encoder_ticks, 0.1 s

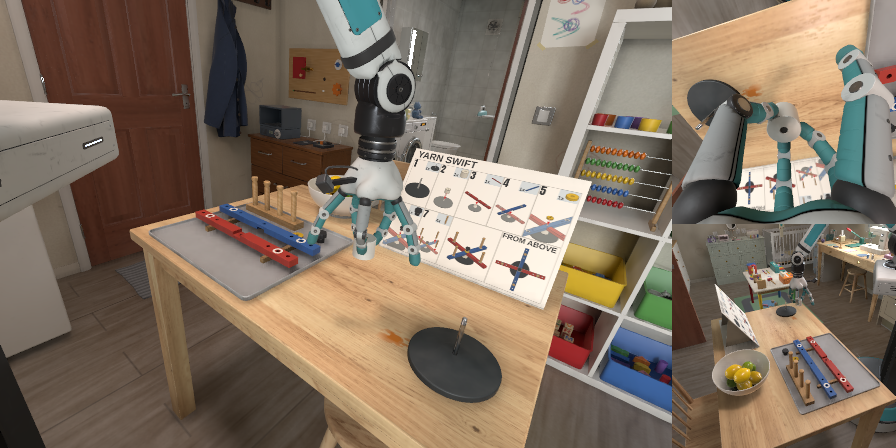R joints -15 38 106 0 36 -48, 563 132 920, 0 0 -100, 46 89 0, 32, tips 0 -24 146, 89 -29 145, 14 19 146, -14 19 146, -89 -29 145. Torso joints 754. Base. Camera 394 -360 1175, 21 89 -40, 98 -19 8
1883,2479,3253,2051,2458,1500,32,0,-24,146,89,-29,145,14,19,146,-14,19,146,-89,-29,145,754,0,0,2048

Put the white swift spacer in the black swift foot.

1933,2503,3185,2043,2500,1469,17,0,-10,138,89,-29,145,5,8,140,-6,8,140,-89,-29,145,754,0,0,2048
